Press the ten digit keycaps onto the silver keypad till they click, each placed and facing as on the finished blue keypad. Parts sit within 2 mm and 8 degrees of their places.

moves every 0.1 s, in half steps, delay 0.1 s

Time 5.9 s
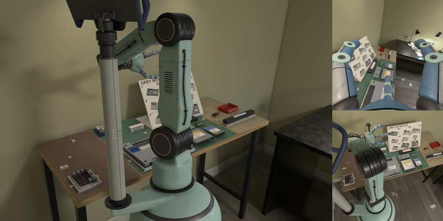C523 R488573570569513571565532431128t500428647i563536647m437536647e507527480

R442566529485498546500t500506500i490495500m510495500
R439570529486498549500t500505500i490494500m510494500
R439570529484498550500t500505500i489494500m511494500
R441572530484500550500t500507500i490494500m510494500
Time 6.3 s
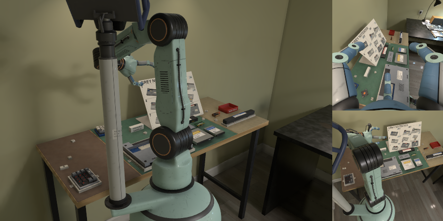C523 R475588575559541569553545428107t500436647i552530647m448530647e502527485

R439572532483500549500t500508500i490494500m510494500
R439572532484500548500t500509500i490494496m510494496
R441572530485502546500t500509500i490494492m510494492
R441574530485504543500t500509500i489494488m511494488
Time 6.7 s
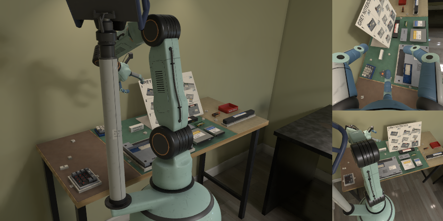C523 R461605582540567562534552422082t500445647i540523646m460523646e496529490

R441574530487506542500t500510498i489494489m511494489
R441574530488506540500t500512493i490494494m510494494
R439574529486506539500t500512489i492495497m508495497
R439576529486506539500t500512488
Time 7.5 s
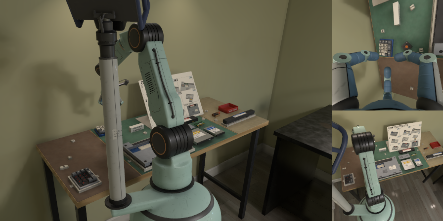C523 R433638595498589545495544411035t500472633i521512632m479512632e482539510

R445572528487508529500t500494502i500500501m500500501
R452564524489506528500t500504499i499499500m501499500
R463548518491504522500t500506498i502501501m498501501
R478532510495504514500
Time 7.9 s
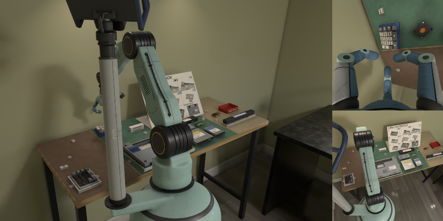C523 R420654601480591537480533408034t500470634i520511632m480511632e476548521

R489516503
hold
hold
hold
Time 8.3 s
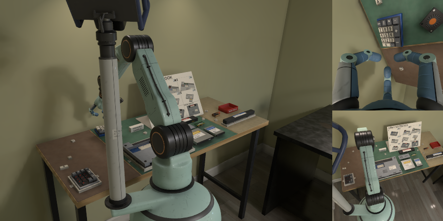C523 R417658603475590536476530408031t500476633i521512632m479512632e474550524

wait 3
R485506492496504502500
R468512485492510503500
R446520476489516503500
R429524468485520505500
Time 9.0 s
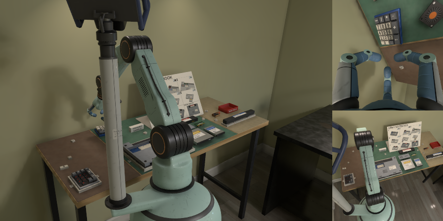C523 R413659601475591534473527408032t500476633i521512632m479512632e472552525

R422528465482524502500
R422528465480526498500
R426526466478524494500
R432522471475522491500
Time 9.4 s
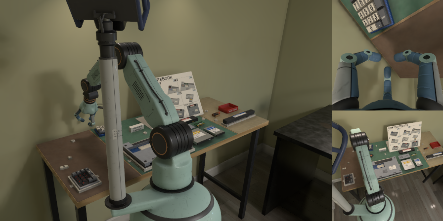C523 R397665593480595525456514411032t500476633i521512632m479512632e462559526

R439520475475520489500
R445520477478518486500
R451522480479516484500
R457524482482514487500
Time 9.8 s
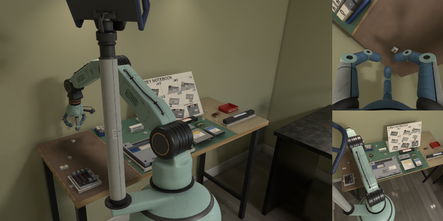C523 R384670587491599510443504418032t500476633i521512632m479512632e450574528

R470524486487510491500
R483520492491506495500
R493514496
hold
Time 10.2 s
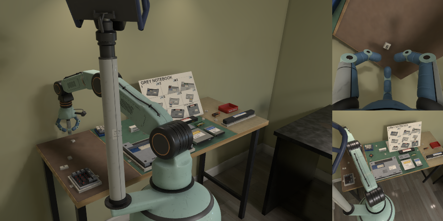C523 R377674584500600500437500422032t500476633i521512632m479512632e442590531

hold
hold
hold
R507504501500494500500
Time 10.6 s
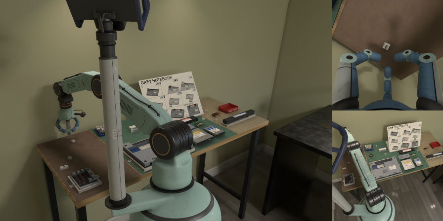C523 R377675584500600500437500422032t500476633i521512632m479512632e442591531

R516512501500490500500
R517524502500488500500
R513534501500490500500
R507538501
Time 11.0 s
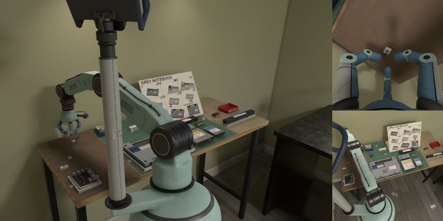C523 R380679584500600500443500418032t500476633i521512632m479512632e443589531

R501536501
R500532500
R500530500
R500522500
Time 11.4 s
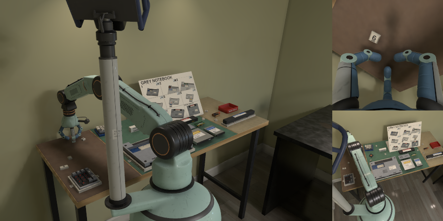C523 R380687584500600500444500417032t500476633i521512632m479512632e442592532

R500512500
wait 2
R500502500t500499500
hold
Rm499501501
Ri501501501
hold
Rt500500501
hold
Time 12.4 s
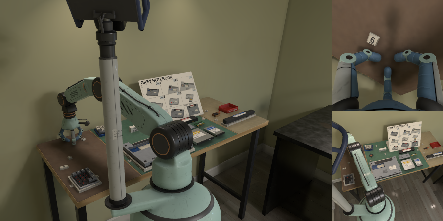C523 R380689584500600500443500418032t500476632i521512632m479512632e442594532

hold
R500486500m499501501
R501468501503500500500
R512444505504498504500
R526432510506498505500
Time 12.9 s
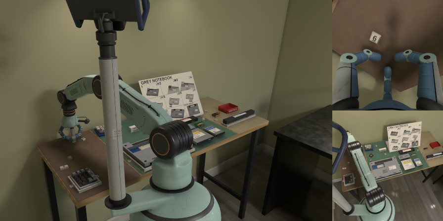C523 R380684584500600501444501417033t500476633i521512633m479513633e442592532

R544448520503498503500m500499500
R554478527497496497500
R541504520494496495500
R520518510496498496500
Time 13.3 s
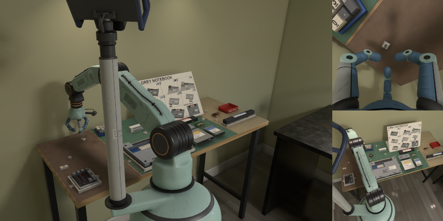C523 R390676589499600501446500416033t500476633i521512633m478512633e449580532

R507516504
hold
R500500500
hold
hold
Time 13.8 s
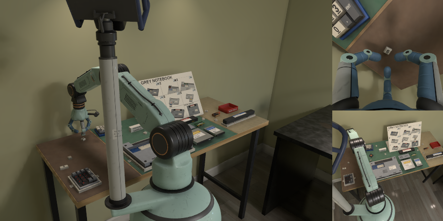C523 R392678589500600500446500416033t500476633i521512633m478512633e449582534

R503514500
R507528498
R506534500
R503534500
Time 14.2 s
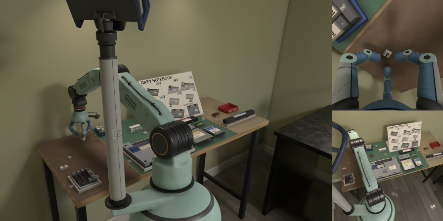C523 R392682589500600500446500416033t500476633i521512633m478512633e449583534

R503532500
R501526499
R500516500
R500510500
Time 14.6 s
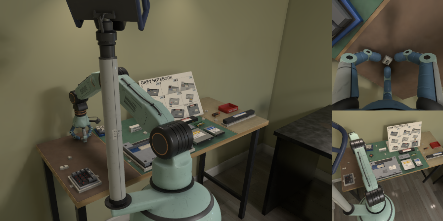C523 R393688589500600500446500416033t500476633i521512633m478512633e448586535

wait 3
Rt500500499m501501500
Ri499499500
hold
hold
R499498501
R499494501
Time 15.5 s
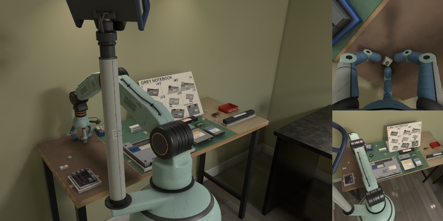C523 R393689589500600500446500416032t500476632i521512633m479512633e448587535

hold
Ri501500500
Rm500499500
hold
Rt500505501i495498500m504497500
Ri495498500
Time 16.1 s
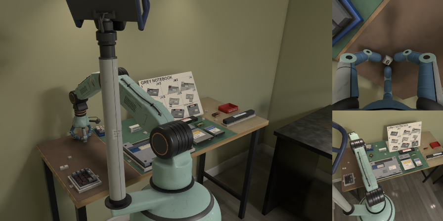C523 R393688589500600500446500416032t500476632i521512633m479512633e448586535

Ri495498500m504497500
Rt500504500i495497500m505497500
Rt500504500i496497500
Ri496497500m505498500
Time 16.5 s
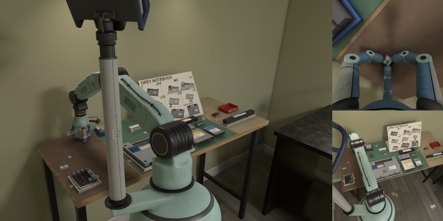C523 R393688589500600500446500416021t500481633i516509633m484509633e448586535

Rt500504500i499500500m501500500
Rt500500499i499500499m501500499
Rt500501498i496498497m504498497
Rt500502498i494497496m506496496
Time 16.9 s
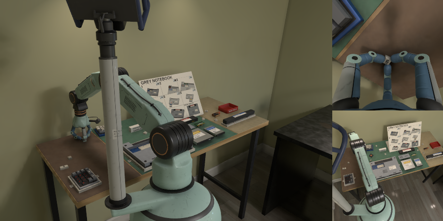C523 R393688589500600500446500416016t500485633i514508633m485508633e448586535

Rm506497496
hold
hold
R500482497500502500500
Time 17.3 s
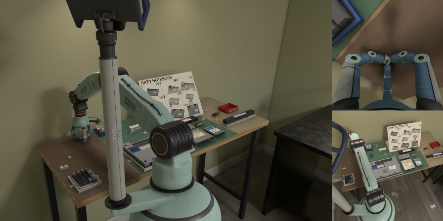C523 R393688589500600500446500416016t500484632i514507633m485508633e448586535

R501464493500508500500
R506452478503524503500
R514454461503542505500
R516462450503554508500
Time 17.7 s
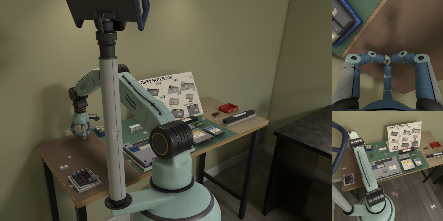C523 R393682587499600501439500421016t500484632i514507633m485508633e450580533

R517478448502558510500
R516486447502560510500
R517486445501560511500
R517486445501560511500
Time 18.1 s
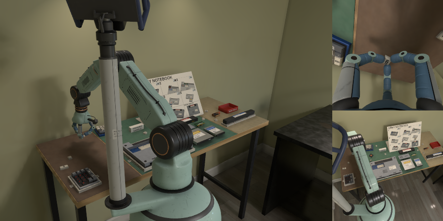C523 R397676576493600505411496454016t500484632i514507633m485508633e455565526

R517486445499560513500
R517486445498560514500
R517486448496560513500
R517488445495560512500
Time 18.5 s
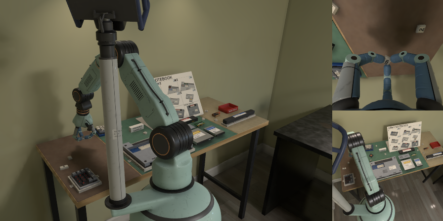C523 R400673564487599510401487497016t500484632i514507633m485508633e460554518

R516490447492558512500
R516492447492560512500
R516492447491560510500
R517494445489560509500
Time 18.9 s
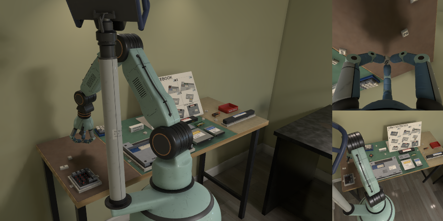C523 R404671552483598513411479541016t500484632i514507633m485508633e465547511

R517496445488560508500
R516498447489558506500
R516498447488558505500m507499497
R516500447486560504500
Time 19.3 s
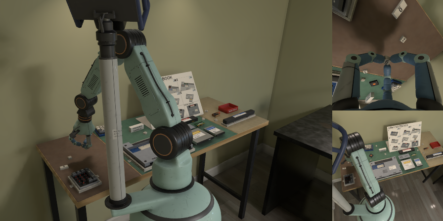C523 R407669540482598513440479577016t500484632i514507633m485508633e468542505

R516502447486562504500
R516504447487560502500
R517504448487558499500
R516504447486560498500
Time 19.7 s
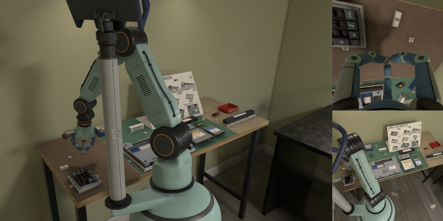C523 R411670528485598511481486597016t500484632i514508633m486508633e469540501

R516506447486560498500
R516508447487560496500
R514506448488560495500
R516506447490560493500
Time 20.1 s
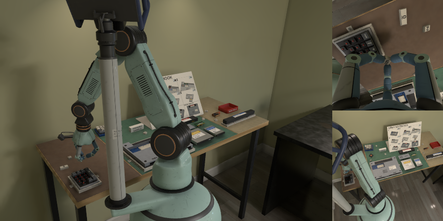C523 R415671516491599507527496596016t500484632i514508633m486508633e469539498

R517508448491560495500
R514512451491556495500
R513516455493552493500
R510520468496536496500
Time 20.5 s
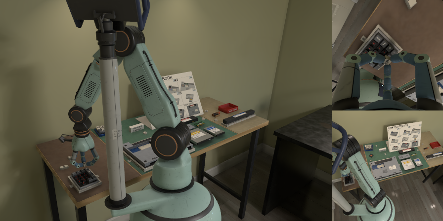C523 R418673505497600502565500576016t500484632i514508633m486508633e467539494

R505522483497520497500
R502516491
hold
R500500500500500500500
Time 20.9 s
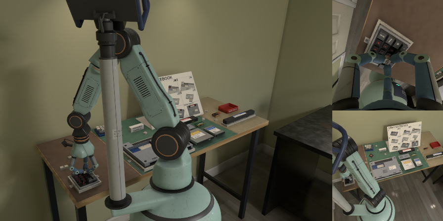C523 R420677500501600500579500562016t500484632i514508633m486508633e464540494

hold
Rt500502499i493498496m507498495
hold
hold
R503506503500504500500t500501499m506498496
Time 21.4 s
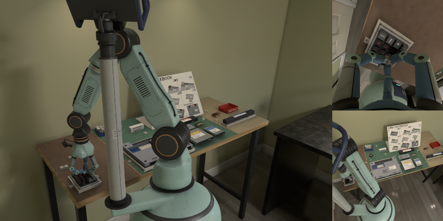C523 R420677500501600500579500562016t500484632i514508633m486508633e464540494

R506512505500508500500t500501500i494498497
R506516505i494499497m506499497
R503516503
R500510500m505499497
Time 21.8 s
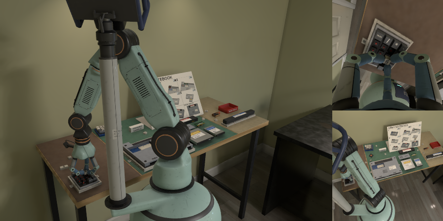C523 R421679501501600500581500559016t500484633i514507633m486508633e463541495

Rt500500499i495499497
hold
hold
Rt500501500m505499498
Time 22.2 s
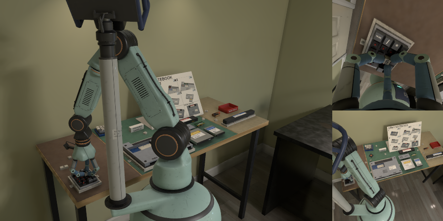C523 R421681501501600500581500559016t500484633i514508633m486508633e462542495

hold
hold
R500498500500506500500
R503498500499510501500
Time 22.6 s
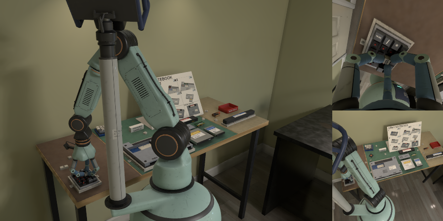C523 R421681501501600500581500559016t500483633i514508633m486508633e462542495

R503500500
R500502500500502500500
hold
R500502500
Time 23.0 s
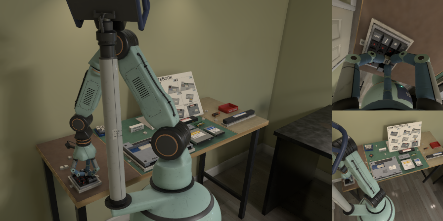C523 R421680501500600500583500555016t500483633i514508633m486508633e462542495

hold
R500500500
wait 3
Ri498499499m502499499
Rt500499500i499500500m501500500
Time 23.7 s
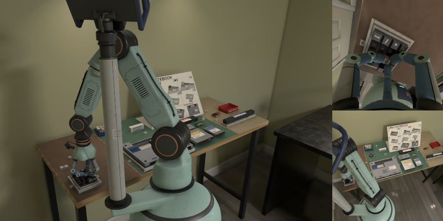C523 R421681501500600500583500555016t500483633i514508633m486508633e462542495

Rt500498500i502501500m498501500
hold
hold
hold
hold
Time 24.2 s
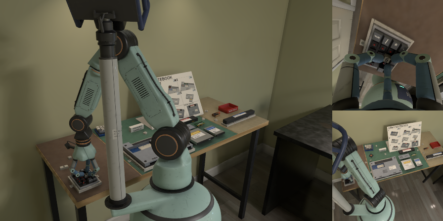C523 R421681501500600500583500555020t500481633i516509633m484509633e462542495

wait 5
R499494499t500506500i495498500m505497500
R499490499
R499494499t500506500i495498500
Rt500505500i495497500m505497500
Rt500505500i495497500m505497500
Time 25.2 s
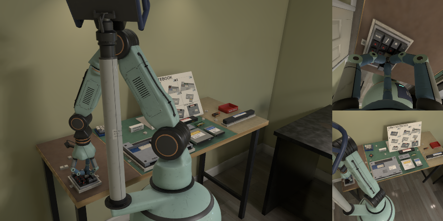C523 R421679501500600500583500555010t500487633i512507633m489507633e463541495

Rt500505500i495497500m505497500
R500502500t500505499i495497499m505497499
Rt500502498i497498497m503498497
R500504500t500504497i495497496m505497496
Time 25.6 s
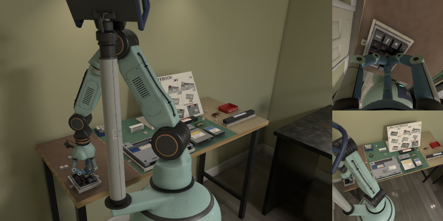C523 R420680500500600500583500555000t500492633i507504634m493504634e463542495

R500506500t500503498i496497497m504498497
R500508500
R500508500
R500512500t500506497i493496495m508496495
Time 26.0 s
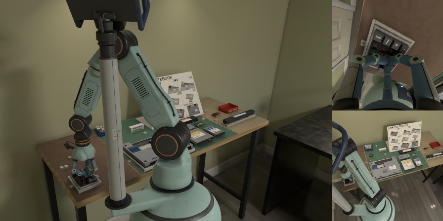C523 R420681500500600500583500555000t500492633i507504633m493504633e462542495

R500518500t500511492i486491488m515492488
R500522500t500516487i480488480m521488480
R501524501
R501524501t500515490i481489483m520489483
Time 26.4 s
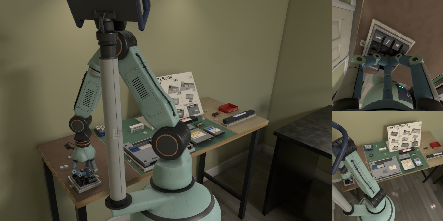C523 R420681500500600500583500555000t500494631i505504631m494503631e461543495

hold
hold
R500504503t500512492i484490486m517490486
R497486506500502500500t500500498i496497495m505497495
R484460521503506505500t500487501i510505500m490506500
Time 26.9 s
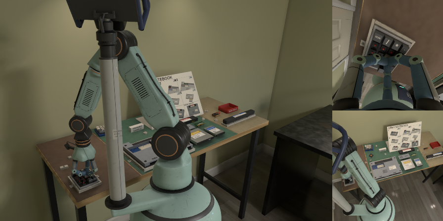C523 R420681501500600500583500555000t500494631i505504631m494503631e461542495

R471442541506512511500t500483502i516509501m485509501
R458452559507520517500t500485503
R446470572505524518500t500492501
R439484580504526514500
